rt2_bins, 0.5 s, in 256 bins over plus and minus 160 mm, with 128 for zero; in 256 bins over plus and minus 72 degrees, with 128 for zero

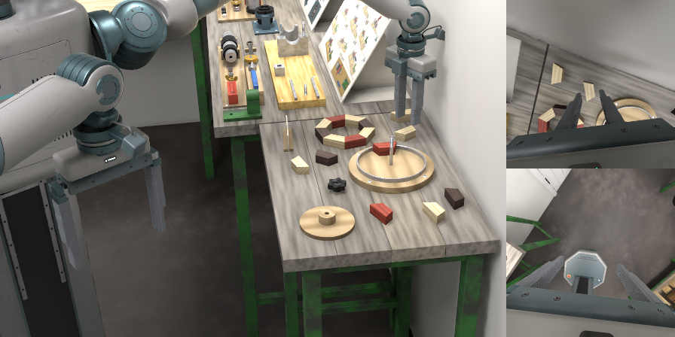R 442 -8 1080, 0 0 -100, 0 -100 0, 128. L 156 907 864, 0 -1 -100, 100 -6 0, 43. Base. Camera 1359 -376 1760, -71 48 -51, 59 81 -6

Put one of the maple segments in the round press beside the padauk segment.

0 128 128 128 128 128 128 0 127 128 126 128 128 128 170 128 128 128
